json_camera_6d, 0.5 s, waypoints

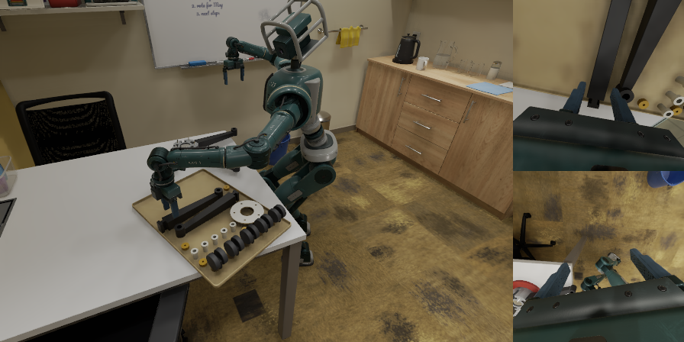R -133 -543 1704, 0 83 56, 76 -37 54, 110. L -298 136 990, 0 82 57, 73 39 -57, 46. Base. Camera 733, -1 -83 -56
{"right": {"position": [-0.133, -0.543, 1.704], "rotation": [-0.655, -0.424, 0.625, 0.756, -0.367, 0.543], "gripper": 0.110}, "left": {"position": [-0.298, 0.136, 0.990], "rotation": [0.688, -0.413, 0.597, 0.726, 0.388, -0.568], "gripper": 0.046}, "base": [0.000, 0.000, 0.000]}

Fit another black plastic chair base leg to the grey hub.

{"right": {"position": [-0.133, -0.543, 1.704], "rotation": [-0.655, -0.424, 0.625, 0.756, -0.367, 0.543], "gripper": 0.110}, "left": {"position": [-0.297, 0.174, 1.016], "rotation": [0.701, -0.404, 0.587, 0.713, 0.394, -0.580], "gripper": 0.046}, "base": [0.000, 0.000, 0.000]}
